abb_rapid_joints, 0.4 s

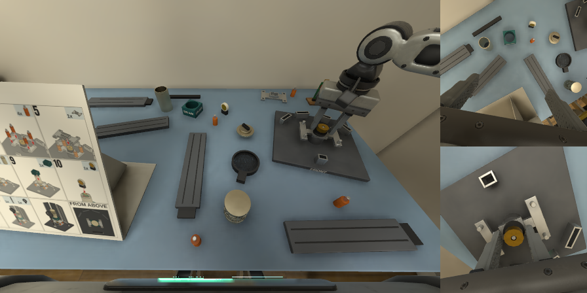R joints 107 61 -106 102 98 -87 -112, 439 -304 71, 0 0 -100, 47 89 0, 39. L joints 135 38 -98 75 121 -102 -3, 464 197 361, 18 -18 -97, -71 -70 0, 110. Torso joints 297. Base. Head 0 50. Camera 117 0 365, 64 0 -77, 0 -100 0
T_ROB_R: MoveAbsJ [107.0,60.9,-106.3,102.3,97.5,-87.1,-112.2], vmax, fine, tool0;
T_ROB_R: g_MoveTo 39.0;
T_ROB_L: MoveAbsJ [134.8,38.1,-98.4,75.2,121.2,-102.2,-3.1], vmax, fine, tool0;
T_ROB_L: g_MoveTo 110.0;
Set_torso [296.7];
Set_base [0.0,0.0,0.0];
Set_head [0.1,49.9];

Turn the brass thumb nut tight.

T_ROB_R: MoveAbsJ [106.0,61.1,-105.0,102.4,97.0,-87.6,-126.7], vmax, fine, tool0;
T_ROB_R: g_MoveTo 24.9;
Set_base [-0.2,0.0,0.0];
